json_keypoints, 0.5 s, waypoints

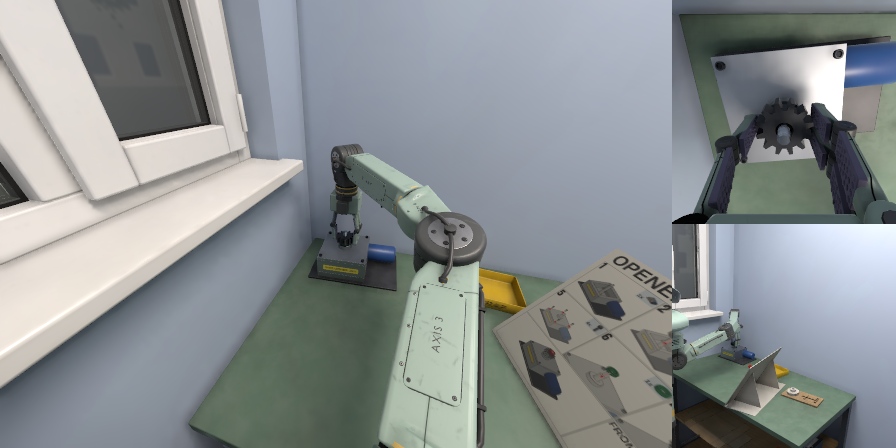R 838 183 125, 0 0 -100, -1 -100 0, 56. Base. Camera 242 27 535, 82 26 -51, 30 -95 0
{"arm": {"points": [837.4, 182.7, 245.2, 838.1, 220.8, 125.2, 837.6, 144.6, 125.2]}, "base": [0.0, 0.0, 0.000]}

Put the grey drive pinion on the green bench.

{"arm": {"points": [814.1, 157.3, 297.0, 814.8, 190.7, 177.0, 814.7, 124.1, 177.0]}}
